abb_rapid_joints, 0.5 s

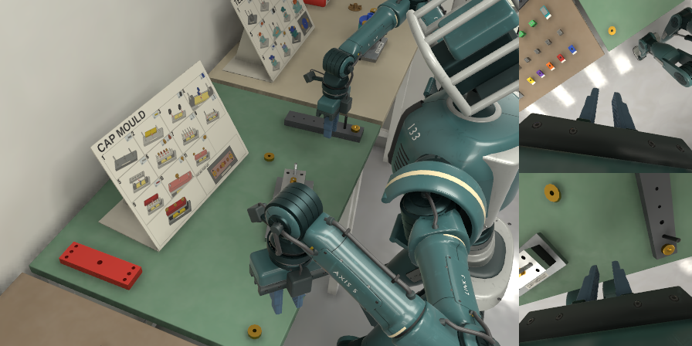R joints 114 54 -119 127 -83 75 -104, 355 -204 113, 0 0 -100, -11 -99 0, 24. L joints 72 112 -40 117 113 -116 -33, 220 479 302, 0 0 -100, -72 -70 0, 24. Torso joints 400. Base. Camera 61 967 1046, 29 -68 -68, -92 -40 1
T_ROB_R: MoveAbsJ [114.3,53.7,-118.6,127.3,-83.5,74.7,-104.4], vmax, fine, tool0;
T_ROB_R: g_MoveTo 23.7;
T_ROB_L: MoveAbsJ [72.0,112.0,-39.9,116.5,112.9,-115.7,-32.9], vmax, fine, tool0;
T_ROB_L: g_MoveTo 24.2;
Set_torso [399.7];
Set_base [0.0,0.0,0.0];

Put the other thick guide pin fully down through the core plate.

T_ROB_R: MoveAbsJ [118.4,76.5,-123.4,125.6,-88.0,82.0,-118.6], vmax, fine, tool0;
T_ROB_L: MoveAbsJ [72.0,112.0,-39.9,116.5,112.9,-115.8,-32.9], vmax, fine, tool0;
Set_base [-0.2,-0.1,0.0];
